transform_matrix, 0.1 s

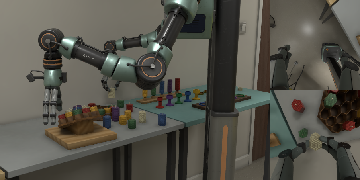R 395 -573 117, 0 0 -100, 86 51 0, 26, tips 0 -21 145, 12 20 146, -12 24 146. L 496 410 249, 0 0 -100, 0 -100 0, 126, tips 0 75 145, 12 -74 147, -12 -74 147. Base. Camera 206 1664 608, 3 -98 -22, -100 -3 1
right matrix: -0.506 0.863 -0.004 0.395 0.863 0.506 -0.001 -0.573 0.001 -0.003 -1.000 0.117; gripper: 0.026; thumb: 0.000 -0.021 0.145; index: 0.012 0.020 0.146; middle: -0.012 0.024 0.146
left matrix: 1.000 0.000 -0.002 0.496 0.000 -1.000 0.000 0.410 -0.002 0.000 -1.000 0.249; gripper: 0.126; thumb: 0.000 0.075 0.145; index: 0.012 -0.074 0.147; middle: -0.012 -0.074 0.147
base: 0.000 0.000 0.000

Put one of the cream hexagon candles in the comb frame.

right matrix: -0.557 0.831 -0.004 0.410 0.831 0.557 0.003 -0.521 0.004 -0.002 -1.000 0.119; gripper: 0.011; thumb: 0.000 -0.011 0.141; index: 0.012 0.015 0.144; middle: -0.012 0.014 0.144
left matrix: 1.000 0.000 -0.003 0.497 0.000 -1.000 -0.001 0.410 -0.003 0.001 -1.000 0.249
